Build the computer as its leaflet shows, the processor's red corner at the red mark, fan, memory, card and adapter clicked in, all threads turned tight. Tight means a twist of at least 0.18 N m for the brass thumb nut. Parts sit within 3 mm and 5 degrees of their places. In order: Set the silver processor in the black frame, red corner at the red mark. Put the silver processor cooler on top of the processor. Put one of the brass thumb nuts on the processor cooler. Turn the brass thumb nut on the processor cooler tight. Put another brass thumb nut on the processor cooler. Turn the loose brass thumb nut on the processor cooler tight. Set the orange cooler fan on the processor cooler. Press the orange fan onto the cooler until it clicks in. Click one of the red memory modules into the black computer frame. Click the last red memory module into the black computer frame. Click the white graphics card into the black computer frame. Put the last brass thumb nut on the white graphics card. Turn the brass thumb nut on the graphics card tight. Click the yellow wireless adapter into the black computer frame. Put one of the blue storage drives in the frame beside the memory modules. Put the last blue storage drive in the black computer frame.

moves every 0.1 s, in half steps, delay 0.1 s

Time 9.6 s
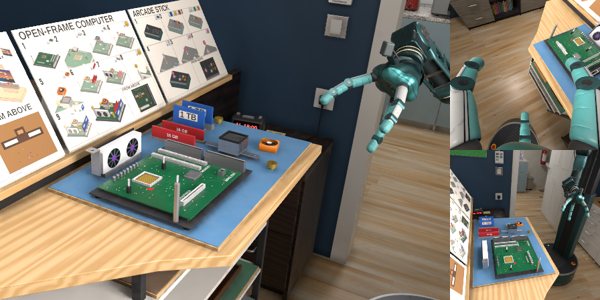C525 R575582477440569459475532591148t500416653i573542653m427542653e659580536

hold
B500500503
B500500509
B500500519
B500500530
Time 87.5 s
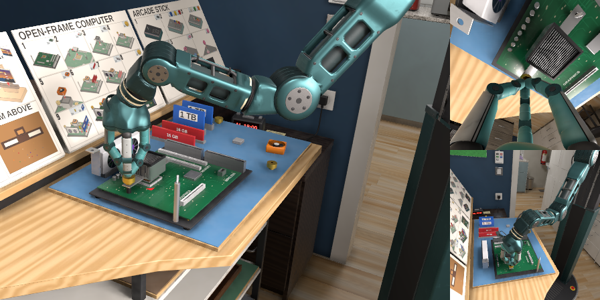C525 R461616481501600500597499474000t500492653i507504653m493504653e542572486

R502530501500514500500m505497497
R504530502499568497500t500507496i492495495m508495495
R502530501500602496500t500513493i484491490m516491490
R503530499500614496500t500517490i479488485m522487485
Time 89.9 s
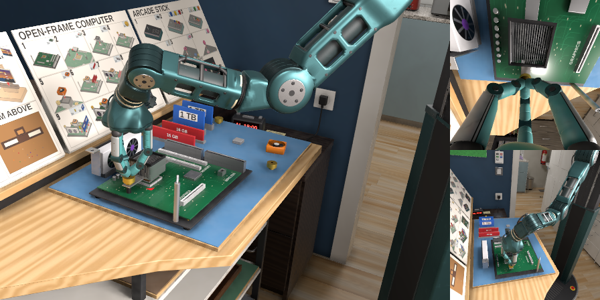C525 R461616481501600499570499429000t500492653i507504653m493504653e537568482

R501504503499394502500m505497497
R501516503499434502500
R502530501499482502500
R503530499500538500500
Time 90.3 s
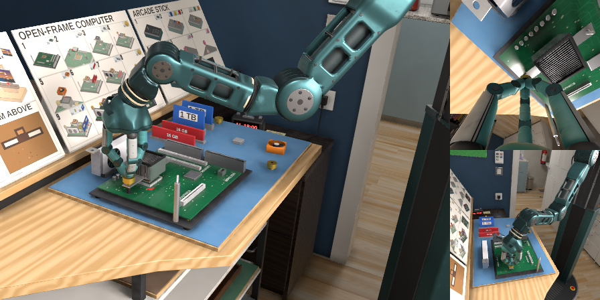C525 R461617481500600500600500492000t500492652i507504653m493504653e543572487

R503530499499582497500t500509495i488493493m512493493
R501530498498604495500t500515491i481489487m519489487
R501530498500610496500t500517490i478488485m521488485
R502528496500610496500t500516491i480488486m520488486
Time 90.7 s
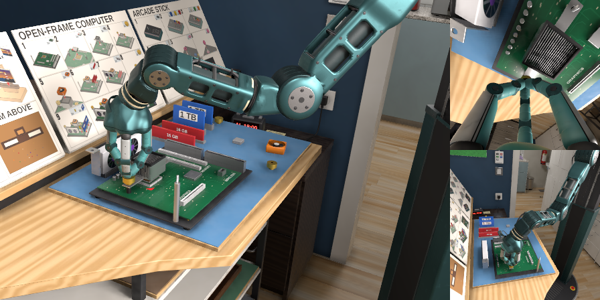C525 R461617481499600499579500439000t500493652i506504652m494503652e538568482

R502528496500610496500t500516491i479488486m521488486
R500528496500610496500
R500524496500602496500t500517491i478488486
R500510496502566496500
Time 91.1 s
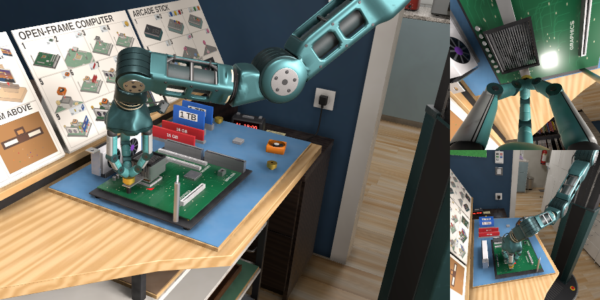C525 R461617482499600499513499401000t500493652i506503652m495503652e526556478

R500496496
R500494496499506497500
hold
R504494502
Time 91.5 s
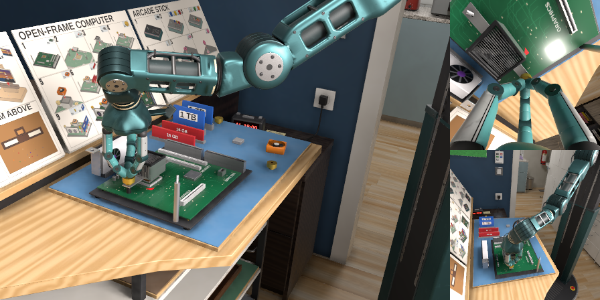C525 R461617481500600499494499400000t500493652i506503653m494503653e524554478

hold
R499500502502494501500
R497502501500458500500
R498502499500418500500
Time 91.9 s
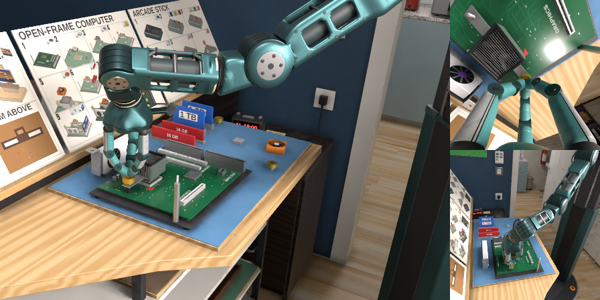C525 R461616481500600500495500400000t500493652i506503653m494503653e525554478

R503500499500398500500t500514492i482489487m518489487
R504498500500394500500t500507496i490494494m510494494
R503500504499394502500t500503498i495497497m505497497
R501502503499394502500i496497497m505497497
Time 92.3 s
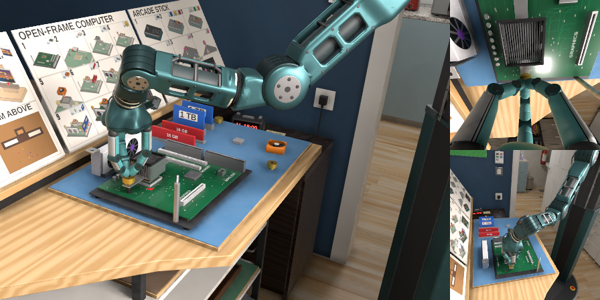C525 R461616481501600499566499425000t500493653i506503653m494503653e538568482

R500502500499394502500m505497497
R499504502499400502500t500504498m505497497
R499518502501436503500
R502530501500484500500
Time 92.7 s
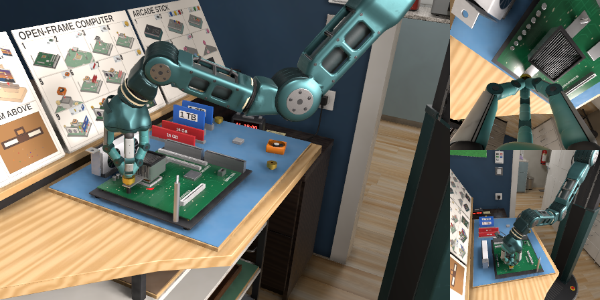C525 R461617481501600500598499482000t500492653i507504653m493504653e542572486

R504530500499542497500t500506497i492495496m508495496
R503530499500586496500t500513493i484491490m516491490
R503530499500606496500t500517490i478488485m521488485
R503530499500612496500t500517490m521488485
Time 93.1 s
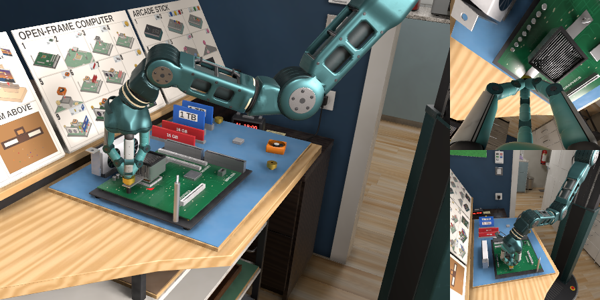C525 R461617481499600499593501463000t500493652i506504652m494504652e541571485

R504528497500612496500
R502528496500612496500
R500528496500612496500t500517491m521488486
R503524495500606496500
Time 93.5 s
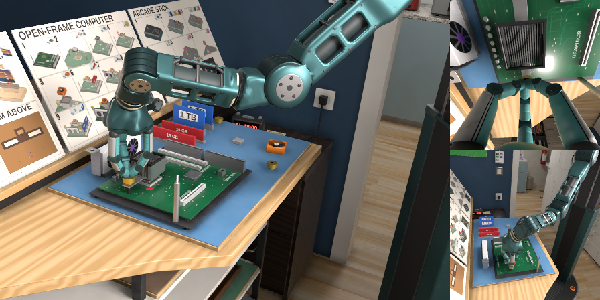C525 R461617482499600499529499404000t500493651i506503652m495503652e528559479

R503510495502568496500i479488486
R503496495
R503494495m521488485
R503494499501502498500
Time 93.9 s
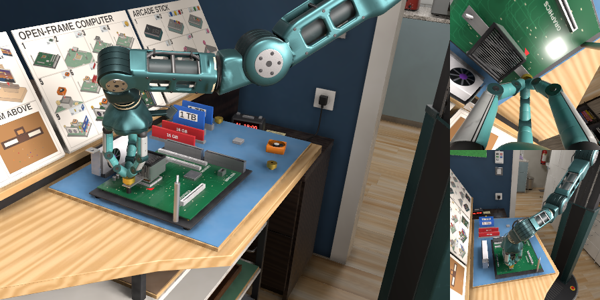C525 R461617481500600500491500400000t500493652i506503652m494503653e524553478

Ri478487485
R503496504500502500500
R499500502
hold
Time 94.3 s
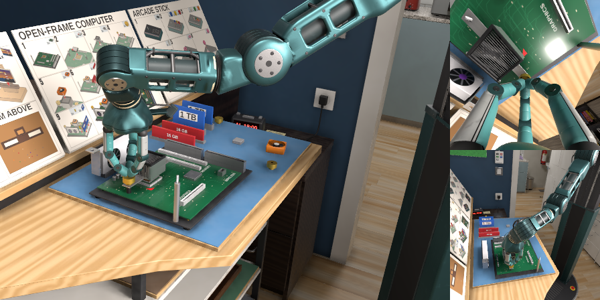C525 R462616481500600500490500401000t500493652i506503653m494503653e523553478

hold
Rt500514492i482489487m518489487
Rt500508496i490494494m510494494
R502498501t500503498i495497497m505497497
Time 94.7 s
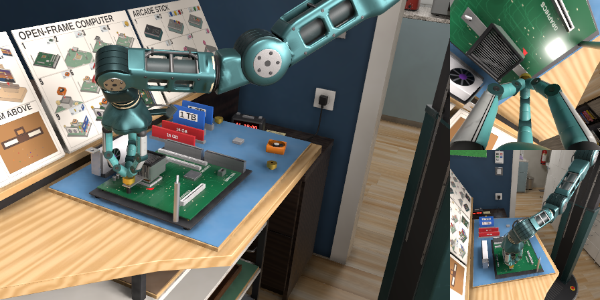C525 R461617481500600500489500401000t500493652i506503653m494503653e523552478

R502498501i496497497m504497497
hold
hold
R502500501
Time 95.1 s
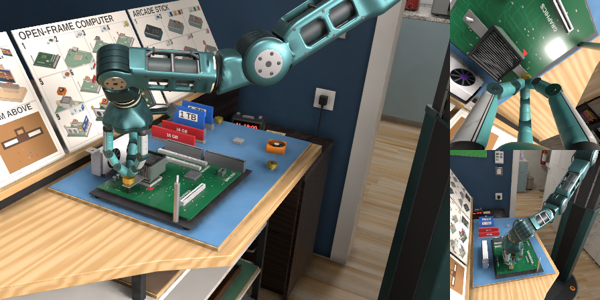C525 R462616481500600500489500401000t500492653i507504653m493504653e524553478

hold
R500500500500476500500
R500500500500434500500t500504498
R501502498500402500500
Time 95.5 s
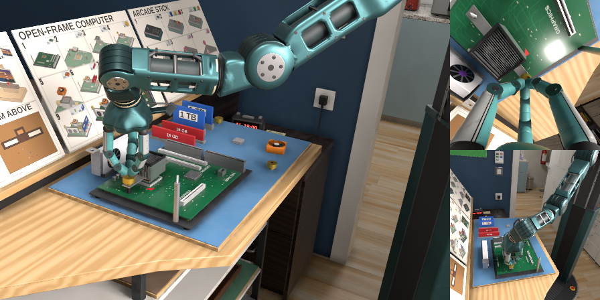C525 R462616481501600500502500400000t500492653i507504653m493504653e525554478

R503500499499392502500
R502500501499392502500
R501500503500392500500
R501500503500390500500
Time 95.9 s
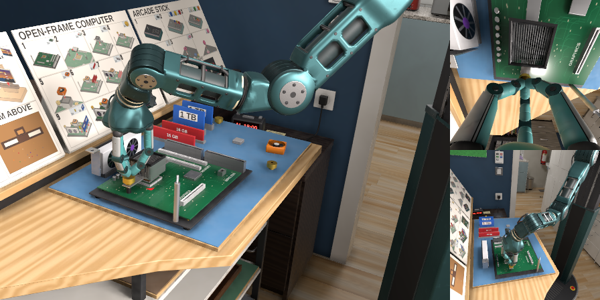C525 R462616481501600500572499431000t500492653i507504653m493504653e537567481

R500502500499390502500m505497497
R499510502499414502500
R501526503499458502500
R502530501500514500500
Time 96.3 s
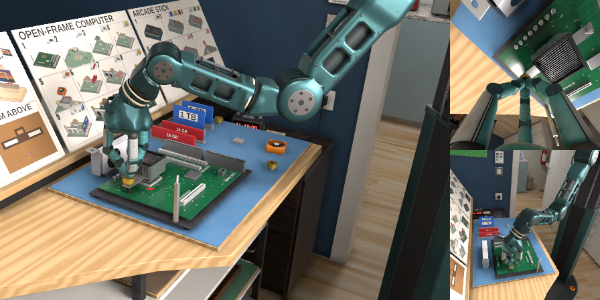C525 R461617481499600500600501492000t500492652i506504652m493504652e543573487

R503528499499568497500t500506497i492495496m508495496
R503528499498600495500t500512493i485491490m516491490
R503528499500612496500t500517490i479488485m521488485
R501526498500614496500m521488485
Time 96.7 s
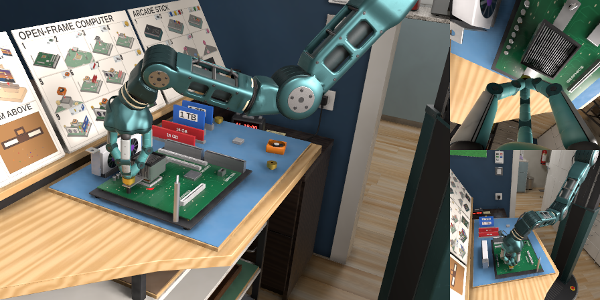C525 R462617481499600499584500445000t500493652i506504652m494503652e541571484

R501526498500614496500i479488486
R501526498502614496500m521488486
R501526498502614496500
R501516498502590496500t500517491i479488486
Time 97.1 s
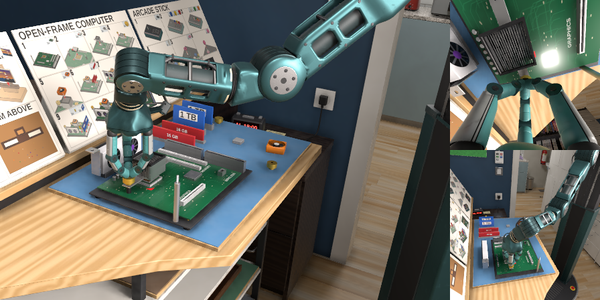C525 R462617481499600499517500401000t500493651i506503651m494503652e530561479

R501500498502546496500m521488486
R499492497i479488486
R501492498500504500500
hold
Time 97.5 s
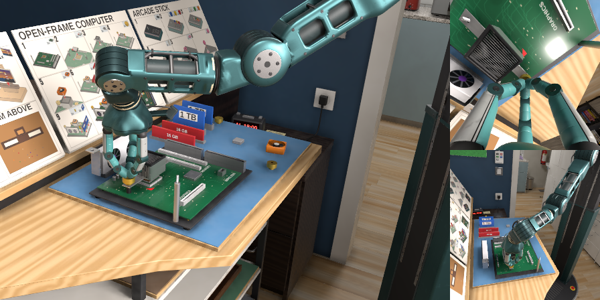C525 R461617481501600500488500401000t500493652i506503652m494503652e524553478

hold
R501498503
hold
hold
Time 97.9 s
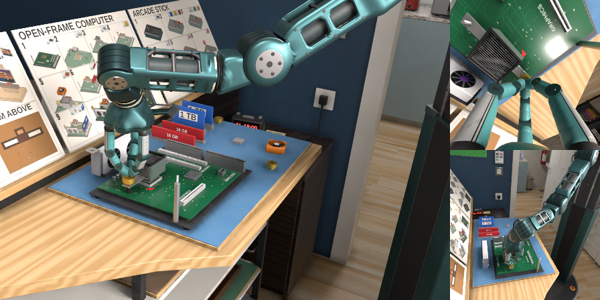C525 R462616481500600500487500401000t500493652i506503652m494503653e524553478

R496502500t500514492i482489487m518489487
Rt500507496i490494494m510494494
Rt500503498i495497497m505497497
Ri495497497m504497497
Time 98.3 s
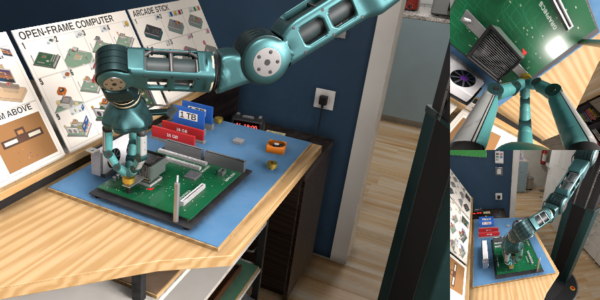C525 R461616481500600500486500401000t500493652i506504653m494503653e523552478

Ri495497497
R500500500500494500500t500504498i495497497m505497497
R500500500500458500500
R500500500500418500500
R502502501500396500500
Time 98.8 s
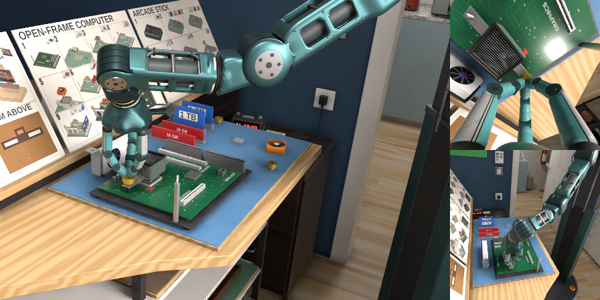C525 R461616481500600500499500400000t500492653i507504653m493504653e525555478

R502500501500390500500
R502500501500388500500
R501500503499388502500
R501502503499388502500
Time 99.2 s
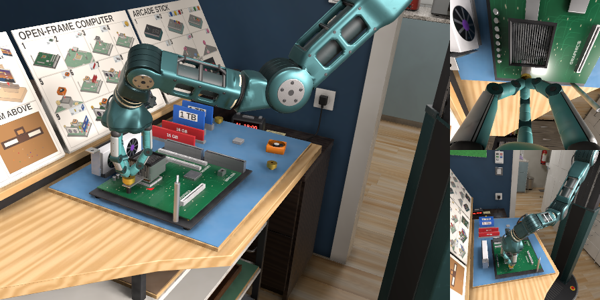C525 R461616481501600500577499436000t500492653i507504653m493504653e539569483

R499504502499394502500
R500516500499430502500i495497497
R500530500500478500500
R503528499501536498500
